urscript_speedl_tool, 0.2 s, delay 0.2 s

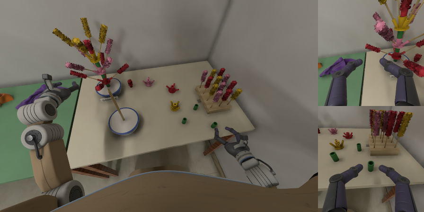R 316 567 244, -10 41 91, 99 0 11, 38, tips 0 -28 146, 0 27 146. L -431 406 403, -26 37 89, 96 15 22, 41, tips 0 29 146, 0 -28 147. Base. Head -7 55. Camera 645, 0 82 57, 100 0 0

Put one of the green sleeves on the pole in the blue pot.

speedl(in_tool([-0.051, 0.001, 0.118, 0.00, 0.00, 0.00]), a=5) # right
rq_move(197) # right
set_thumb([0.000, 0.007, 0.000]) # right
set_index([0.000, -0.001, 0.000]) # right
speedl(in_tool([0.000, 0.000, 0.000, 0.00, 0.00, 0.00]), a=5) # left
rq_move(172) # left
set_thumb([0.000, 0.000, 0.000]) # left
set_index([0.000, 0.000, 0.000]) # left
set_base([0.000, 0.000, 0.00])
set_head([0.00, 0.00])
